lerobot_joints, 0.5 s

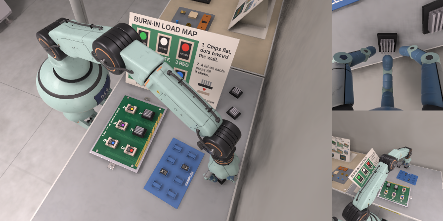R joints 20 52 53 3 51 -54, 667 -257 43, 25 -11 -96, 82 55 15, 35, tips 0 -34 147, 29 17 147, 8 -4 131. Torso joints 253. Camera 548 -448 790, -18 44 -88, 95 31 -4
{"j1.pos": 20.4, "j2.pos": 52.1, "j3.pos": 53.0, "j4.pos": 2.7, "j5.pos": 50.8, "j6.pos": -53.8, "grip.pos": 25, "thumb_x.pos": 0.0, "thumb_y.pos": -34.0, "thumb_z.pos": 146.6, "index_x.pos": 29.3, "index_y.pos": 16.9, "index_z.pos": 146.9, "middle_x.pos": 7.6, "middle_y.pos": -4.5, "middle_z.pos": 130.6, "t1.pos": 253.2}

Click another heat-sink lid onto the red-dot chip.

{"j1.pos": 20.3, "j2.pos": 53.2, "j3.pos": 53.5, "j4.pos": 2.8, "j5.pos": 49.2, "j6.pos": -53.9, "grip.pos": 25, "thumb_x.pos": 0.0, "thumb_y.pos": -34.1, "thumb_z.pos": 146.6, "index_x.pos": 28.6, "index_y.pos": 16.8, "index_z.pos": 146.9, "middle_x.pos": 7.7, "middle_y.pos": -4.6, "middle_z.pos": 130.4, "t1.pos": 253.2}
